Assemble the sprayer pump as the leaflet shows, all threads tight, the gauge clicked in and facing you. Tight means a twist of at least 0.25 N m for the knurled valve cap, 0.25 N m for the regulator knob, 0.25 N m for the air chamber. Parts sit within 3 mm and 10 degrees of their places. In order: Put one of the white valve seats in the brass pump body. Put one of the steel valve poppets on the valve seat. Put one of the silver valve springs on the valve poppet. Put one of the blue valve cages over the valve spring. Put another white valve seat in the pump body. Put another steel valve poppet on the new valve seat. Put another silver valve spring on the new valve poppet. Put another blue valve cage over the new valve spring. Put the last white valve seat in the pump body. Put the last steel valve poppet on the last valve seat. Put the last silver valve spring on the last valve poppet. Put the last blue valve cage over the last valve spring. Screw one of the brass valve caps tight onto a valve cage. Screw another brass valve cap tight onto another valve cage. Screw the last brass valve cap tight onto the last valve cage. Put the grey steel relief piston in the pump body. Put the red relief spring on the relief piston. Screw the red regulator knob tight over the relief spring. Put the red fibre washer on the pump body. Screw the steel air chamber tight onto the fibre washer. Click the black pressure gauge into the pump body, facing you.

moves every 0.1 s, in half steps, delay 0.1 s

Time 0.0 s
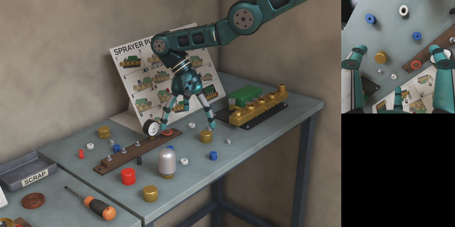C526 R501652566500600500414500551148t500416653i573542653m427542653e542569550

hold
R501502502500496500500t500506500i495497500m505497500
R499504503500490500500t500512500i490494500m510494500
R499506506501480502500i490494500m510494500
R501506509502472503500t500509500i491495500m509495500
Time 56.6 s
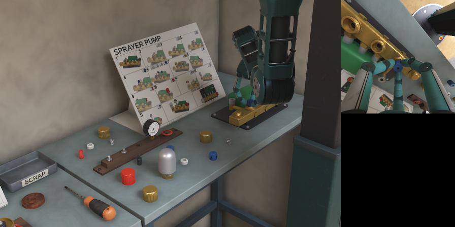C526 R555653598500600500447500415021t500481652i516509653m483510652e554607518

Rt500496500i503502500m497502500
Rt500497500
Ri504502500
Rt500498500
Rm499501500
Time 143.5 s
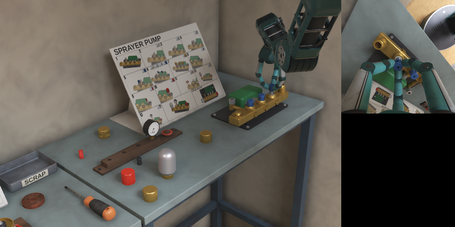C526 R577650620502600502448503414016t500482651i515509652m487508652e574594538

R501508498505500497500i488492493
R498506499505500497500i488492493
R498506499i488492493
R501506498502500501500i488492493
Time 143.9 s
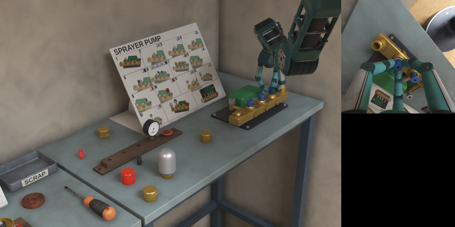C526 R577652620504600506449507415016t500482651i515509652m487508652e573595536

R503504500500500510500i488492493
R507500501497500516500i488492494m513492493
R506500502490500512500i488492494m513492493
R503502505485500506500i488492494m513492493
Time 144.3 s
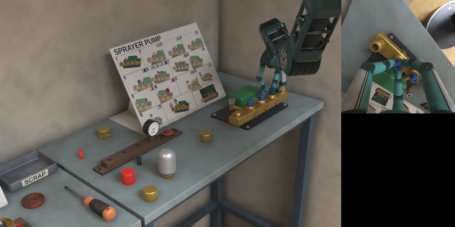C526 R578652620496600503448500415017t500482651i515509652m487508652e575594538

R498502506485498496500i488491493m513492493
R495502503490500490500i488491493m513492493
R493500502500500487500i488491493m513492493
R494500498507500488500i488491493m513492493
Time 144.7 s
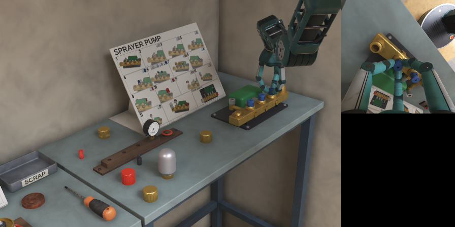C526 R577652621501600496448497414016t500482651i515509652m487507652e573591542

R497500495509500495500i488491493m512492493
R501500496512500502500t500508497i490492494m510493494
R501500498503500505500t500507497i492493495m509494495
R502500501497500507500i492493495m509494495
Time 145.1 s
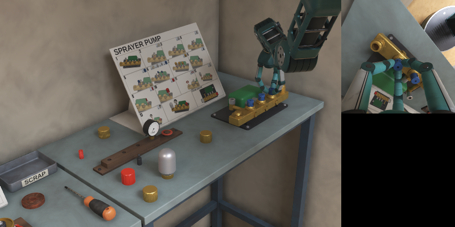C526 R577652620502600502448503414017t500482652i515509652m487507652e573594538

Ri492493495m509494495
Ri492493495m509494495
Ri491493495m509493495
Ri491492495m509493495
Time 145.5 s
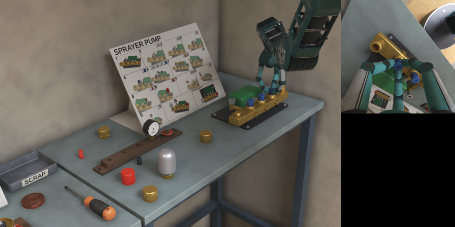C526 R577652620500600501448500414017t500482652i515509652m487507652e574593539

Rt500506498i493494497m507495496
Rt500502499i498498499m502498499
Rt500499500i501500500m499500500
Rt500499500i501501500m499501500
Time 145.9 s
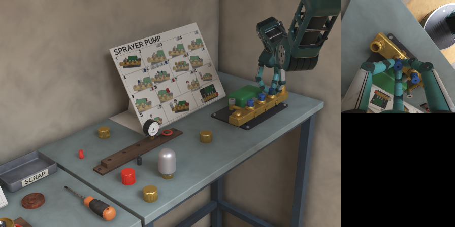C526 R577652620500600501448500414019t500481652i516509652m486508653e574593539

Rt500498500i501501500m499501500
Rt500498500i502501500m498501500
Rt500496500i503502500m497502500
Rt500497500m496502500
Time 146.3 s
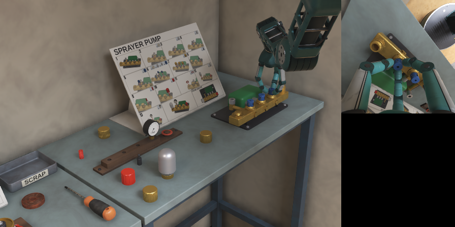C526 R577652620500600501448500414024t500478652i518510652m484509653e574593539

Rt500499500m495503500
Rt500499500
hold
hold
Ri501500500
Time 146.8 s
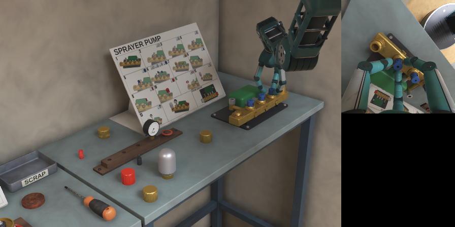C526 R577652620500600501448500414031t500476652i520512652m479512653e574593539

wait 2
R500484500
R498468499t500497500i503502500m497502500
R490466490t500491500i508505500m492504500
R475474477t500490500i509505500m491505500
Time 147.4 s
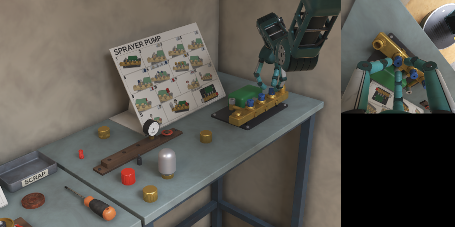C526 R577647620500600501448501414037t500473652i523513652m477513653e574594538

R455484461498502499500
R438492447
R427496438499502502500
R425498434499502502500
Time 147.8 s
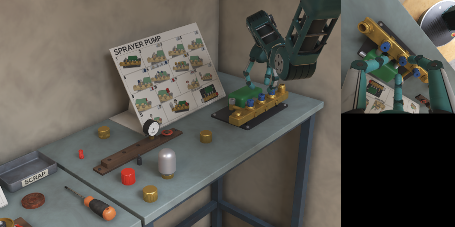C526 R564645609500600501447500415052t500466652i530517652m470517653e569598530

R423500433
R423502433
R424502435
R424502435498498499500
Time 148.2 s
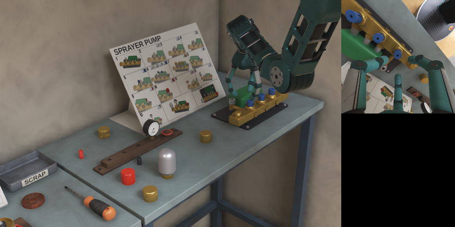C526 R547645594500600501447501415052t500466652i530517652m470517653e565601520

R424506435
R425510434499496502500
R425514434499496502500
R426520435499496502500
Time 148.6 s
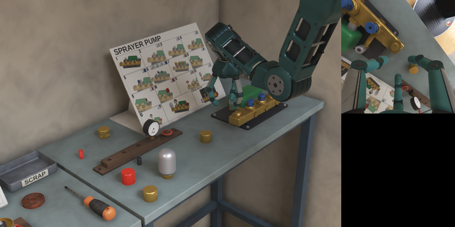C526 R530647580500600501449501414052t500466652i530517652m470517653e561602514

R431526442499494502500
R439530448497494500500
R458528463
R475522480499498502500
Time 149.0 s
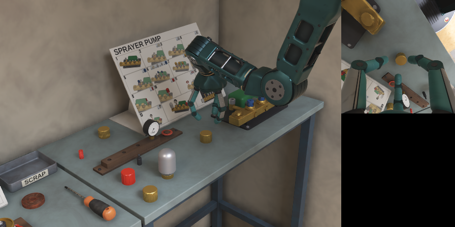C526 R517653569501600500452500412052t500466652i530517652m470517653e558603510

R489514491
hold
hold
hold
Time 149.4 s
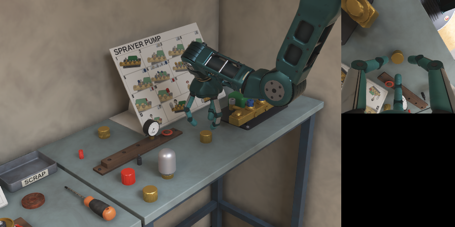C526 R516655568500600500452500412052t500466652i530517652m470517653e558603510

R500516500
R500534500
R502544501
R502544501t500502500i498499500m503498500
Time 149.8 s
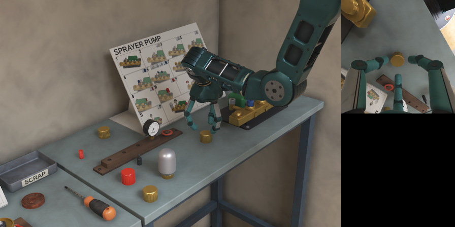C526 R516661568500600500452500412052t500466652i530517652m470517653e558603510

R500532500t500504500i496498500m505497500
R500518500
R500508500t500504500i496498500m505497499
Rt500504500i496498500m505497499
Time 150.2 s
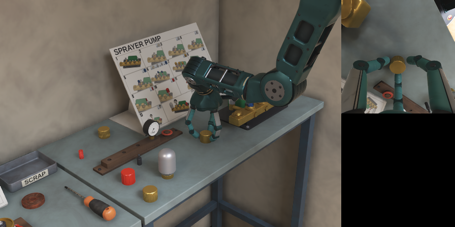C526 R516666568500600500452500412043t500470652i526515652m475515653e558603510

Rt500504500i496498500m505497500
Rt500504500i496498500
Rt500504500i496498500m499501500
Rt500499500i496498500
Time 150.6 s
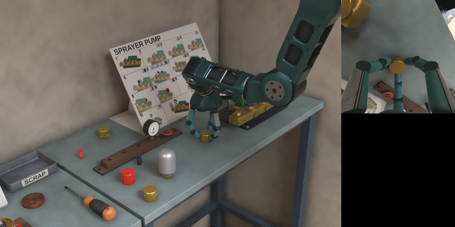C526 R516666568500600500452500412036t500473653i522513653m476514653e558603510

R500500500t500501500i499499500m503498499
Rt500506498i493496497m510494497
Rt500511496i488493494m515491494
Rt500511496
R500496500
R502484501
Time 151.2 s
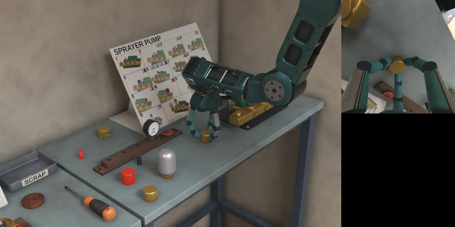C526 R516666568500600500452500412033t500474652i521512652m479512652e558603510

R505470504500498500500i488493494m513492494
R517458514500494500500
R530450527500488500500t500511495i487492493m515491493
R548448542500480500500t500513495i486491493m516490492
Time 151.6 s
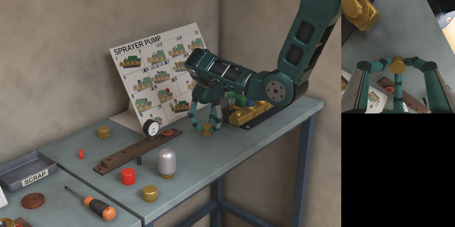C526 R519657571500600500457500410032t500474652i520512652m479512652e560603510

R562448553500472500500t500514494i484490492m518489491
R570450559501470498500i484490492m518489491
R575452560501470498500i484490492m518489491
R579454559500470500500
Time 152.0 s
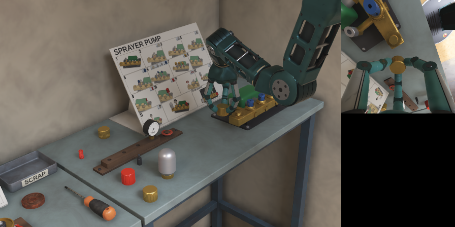C526 R534646583500600500477500403032t500475652i520512652m479512652e565604512

R578454556500470500500
R575458553501470498500i485490492
R572466548501474498500i485490492
R554484536501482498500i485489492
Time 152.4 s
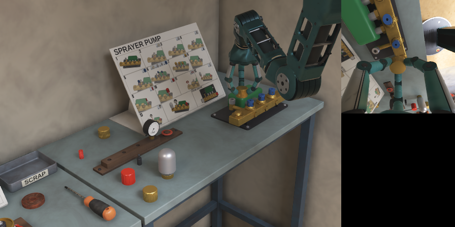C526 R551637595500600500498500400032t500475652i520512652m479512652e570602518

R532498521500488500500i485489492m518489491
R514504509500494500500i485489492m517489491
Ri485489492m517489491
Ri485489492m517489491
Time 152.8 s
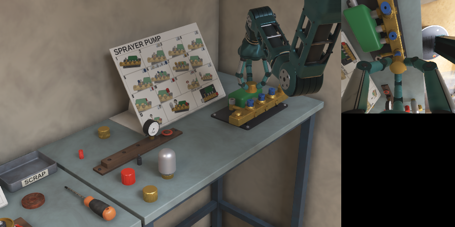C526 R555637598500600500504500400032t500475652i520512652m479512652e571602520

Ri485489492m517489491
R500502500i485489492m517489491
R500516500i485489492m517489491
R500532500i485489492m517488491
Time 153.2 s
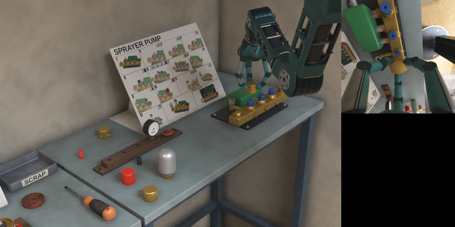C526 R555639598500600500504500400032t500475652i520512652m479512652e571602519

R500546500i485489492m517488491
R500550500i485489492m517488491
R500536500i485489492m517488491
R500518500i486489492m517488491
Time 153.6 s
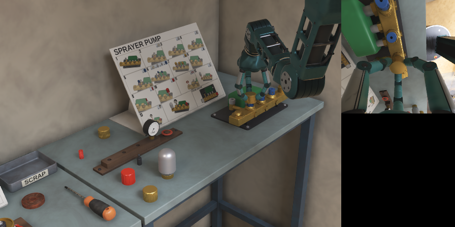C526 R555648598500600500504500400032t500475652i520512652m479512652e572603517

R500512500i486488492m517488491
R501510498i486488492m517488491
R500508497i486488492m517488491
R498506499i486488493m517488491
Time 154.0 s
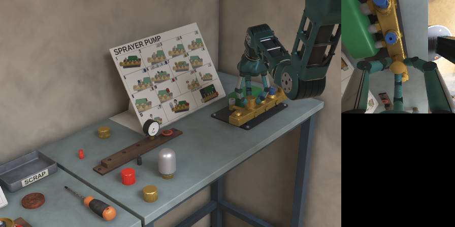C526 R555651598500600500504500400032t500475652i520512652m479512652e572603517

Ri486488492m517488491
Ri486488492m517488491
Ri486488492m517488491
Ri486488492m517488491
R498504499500508500500i486488492m517488491
R498504499500546500500i486487492m517488491
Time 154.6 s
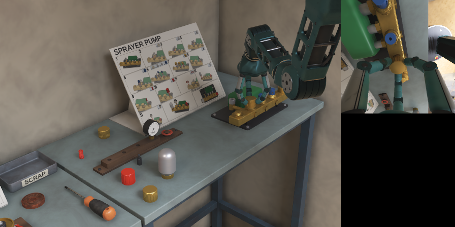C526 R555651598500600500503500400032t500475652i520512652m479512652e572603517

R498506499499588502500i486487492m517488491
R497506500500608500500i486487492m517488491
R497504500498612499500i486487492m517488491
R497504500498612499500i486487492m517488491
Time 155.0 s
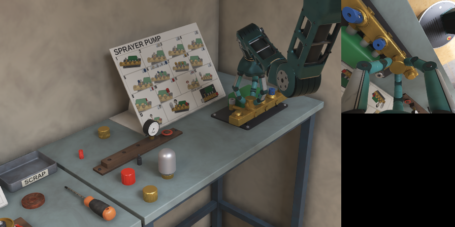C526 R555651598499600501443500418032t500475652i520512652m479512652e567601523

R499506502498612499500t500510496i490490495m513491494
R499504502498612499500t500503499i496497499m505497499
R499504502498598499500t500499500i501500500m499500500
R502502501498520499500t500499500
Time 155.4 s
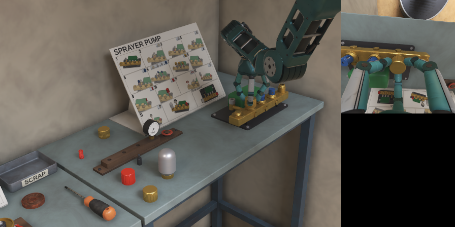C526 R555651598500600501401500486033t500474652i521512652m479512652e562594535

R500498500498436499500t500498500i501501500m498501500
R501494498500396500500t500498500i501501500m498501500
R503492497500390500500
R503494497500390500500i501500499
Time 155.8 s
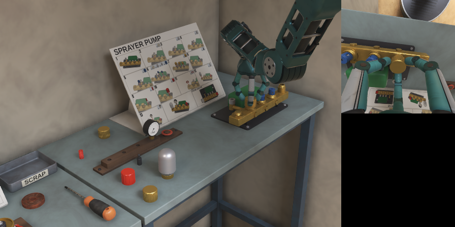C526 R555650598500600500417500444038t500471652i523513652m477513652e565599525

R500498500500390500500t500502500i498499500m502499500
R502500501500390500500t500504500i497498500m503498500
R502502501502398501500
R502500501502438501500t500501500i498499499m503498499
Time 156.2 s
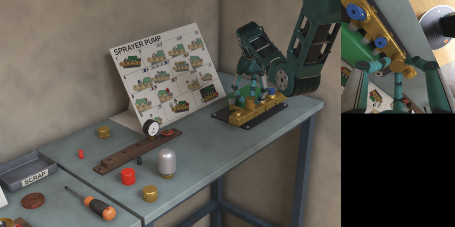C526 R555650598500600499485499401036t500473652i523513653m478513653e571603518

R501500498502486501500t500506498i491495496m509495496
R500500500500542500500t500511495i484491492m516491492
R498500499500588500500t500508497i488493495m513493494
R500500500500608500500t500508497
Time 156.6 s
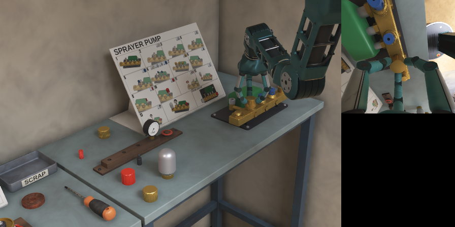C526 R555650598500600499480499402033t500475652i521512652m479512652e570602519

R500498500500610500500t500509496i487493494m514492493
R500498500498612499500t500511495i485492493m516491492
R500500500498612499500t500509496i488493494m513493494
R500498500498612499500t500503499i496498498m504497498
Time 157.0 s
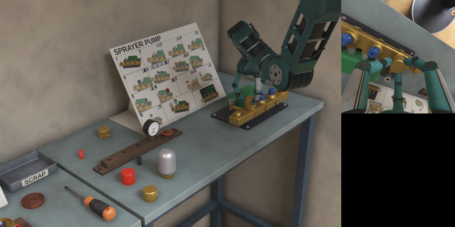C526 R555650598499600500414499449032t500475651i521512652m479512652e564597529

R500498500500596497500t500499500i501500500m499500500
R500498500501518498500t500498500i501501500m499501500
R500498500500434500500t500498500i502501500m498501500
R501500498500396500500t500498500
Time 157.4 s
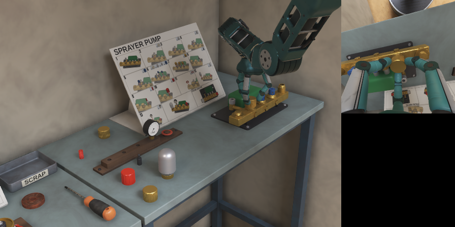C526 R555650598500600500401500483036t500473652i523513652m478513652e563596532

R501500498500388500500
R501500498500388500500i501501500m498501500
R500500500502390501500t500501501i499499501m502499501
R500500500502390501500t500503501i497498501m503498501
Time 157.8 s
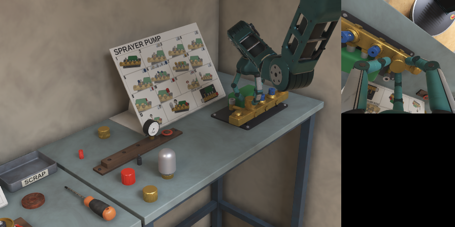C526 R555650598500600499447499415040t500471652i524514652m476514652e569602520

R500500500502396501500m504498500
R502500501502436501500t500501500i499499500m502499499
R502500501502486501500t500506497i492496496m508495496
R500500500500544500500t500511495i486492493m515491493
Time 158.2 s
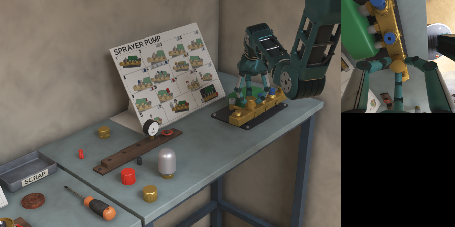C526 R555650598500600500503500400036t500473653i523513653m478513653e572603517

R498500499500588500500t500509496i488493494m513492494
R500500500500608500500t500510497i488493495m513492494
R500498500500610500500t500511496i486492494m515491493
R500498500500612500500t500512496i485491493m517490492
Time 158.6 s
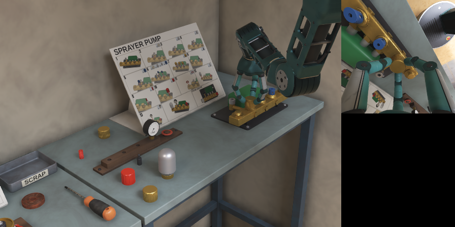C526 R555650598499600500442499418033t500474652i521512652m479512652e567601523

R500500500498612499500t500513495i484491492m518490491
R500498500498610499500
R500498500498602499500
R502498501498564499500
